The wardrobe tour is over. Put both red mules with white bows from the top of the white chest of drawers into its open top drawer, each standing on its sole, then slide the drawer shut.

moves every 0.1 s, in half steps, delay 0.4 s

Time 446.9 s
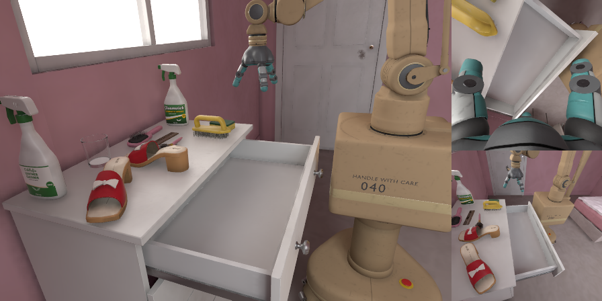C522 R526542499500600500593500463133t500420620i570540620m430540620e622447478

hold
R490504493500504500500t500504500i497498500m503498500
R475508483500512500500t500507500i494496500m506496500
R458516469503522500500t500510500i492495500m508495500
R443522458503530500500t500510499i491495499m509495499
R432526450503534500500t500511499i491495499m509495499
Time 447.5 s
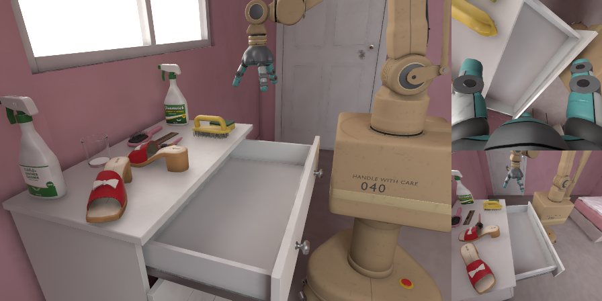C522 R525542499500600500592500462133t500421620i569540620m431540620e621447478

R426526448504536501500t500511499i491495499m509495499
R426528445503538503500t500501500i499499500m501499500
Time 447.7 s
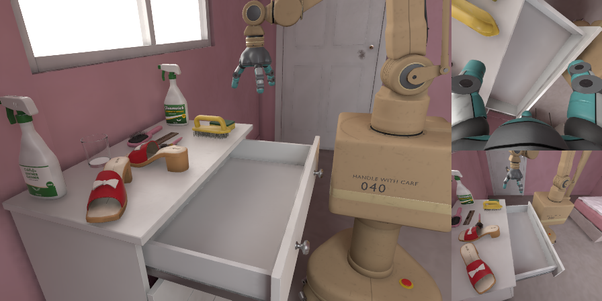C522 R521543496500600501589500455126t500427620i563537620m437537620e618448478

R426528445503538503500t500508501i490494501m510494501
R424528446501538501500t500503500i498499500m502499500
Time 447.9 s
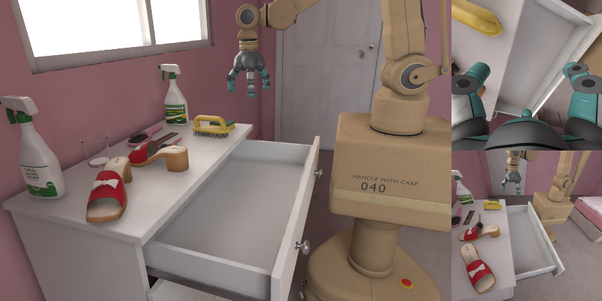C522 R512547489501600502581501442109t500435619i556533620m444533620e611449478

R424528446503538500500t500502500
R424528446503538500500t500510499i489493499m511493499
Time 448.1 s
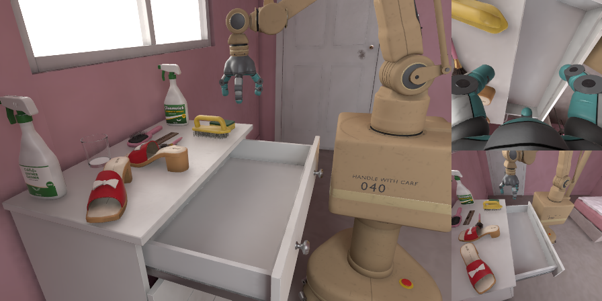C522 R504550484500600504572502431105t500437619i555531620m446531620e603452477

R426528445503536503500t500501500i499499500m501499500
R426528445503536503500t500505500i493496500m507496500
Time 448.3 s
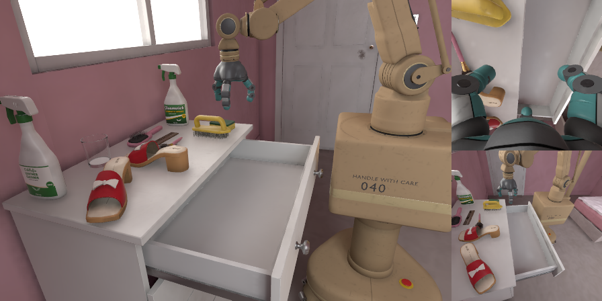C522 R498552479501600504565503424097t500441620i551529620m449529620e596455475

R426528445503538503500t500496500i504502500m496502500
R424528446503538500500t500497500
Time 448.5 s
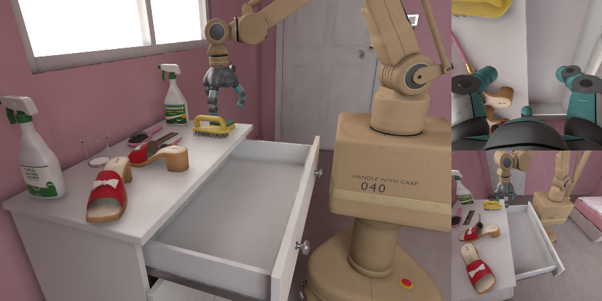C522 R490555474502600506554504416094t500443620i550529620m450529620e588460473

R424528446503538500500
R429526448503536503500
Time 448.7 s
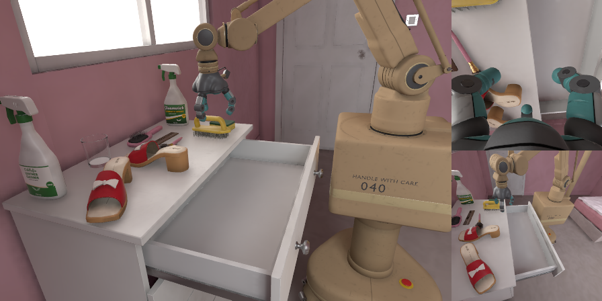C522 R481559467502600507539506408086t500445620i546527620m454526620e581465471

R433524449503534503500
R443520458501528501500
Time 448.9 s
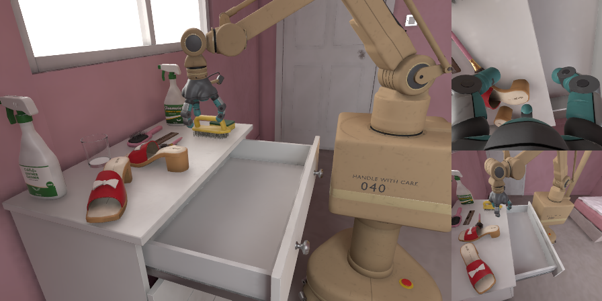C522 R475561462503600508529506405091t500443620i548528620m452528620e574471468

R455518469501522501500
R475510483501514501500
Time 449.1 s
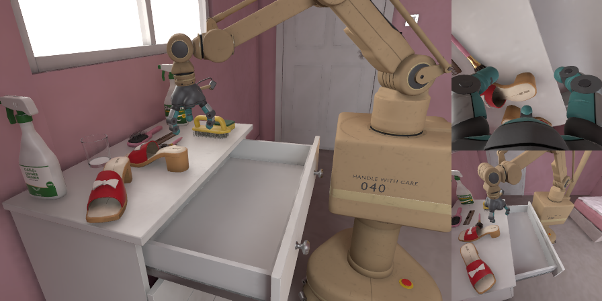C522 R467564457504600508516508402094t500442620i549529620m451529620e567478466

R491502492
hold
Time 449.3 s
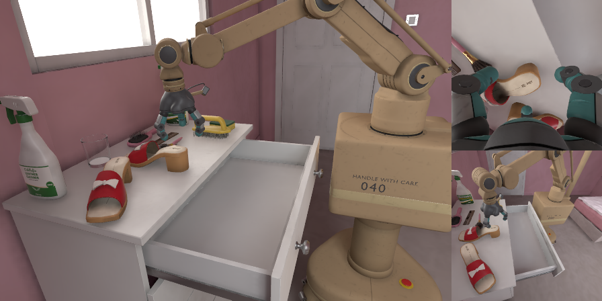C522 R461566452505599509505509401094t500442620i550529620m450529620e562486463

hold
hold
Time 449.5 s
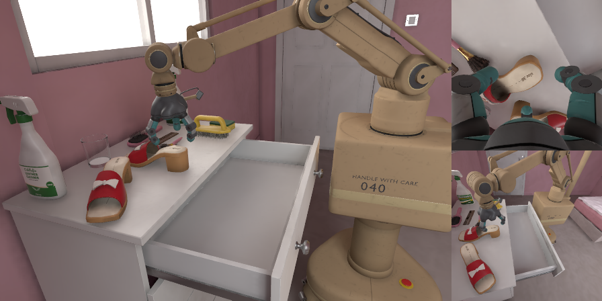C522 R457568450505599510499510400094t500442620i550529620m450529620e559490462

hold
hold
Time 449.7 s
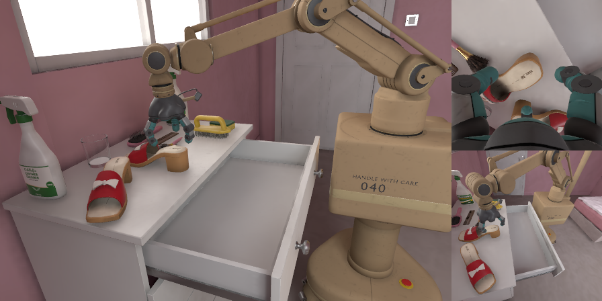C522 R457568449505599509499509400094t500442620i550529620m450529620e559491462

R500498503
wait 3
R499516501500498500500
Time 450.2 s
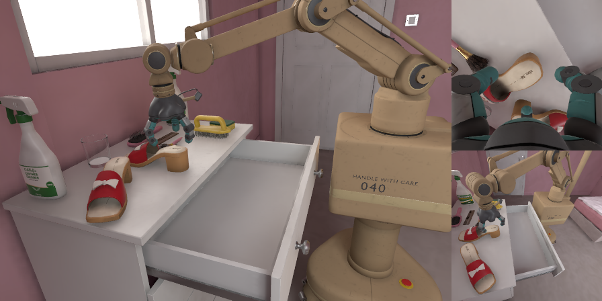C522 R457568450505599509499509400094t500442620i550529620m450529620e559490462

R497536503500496500500
R497552506
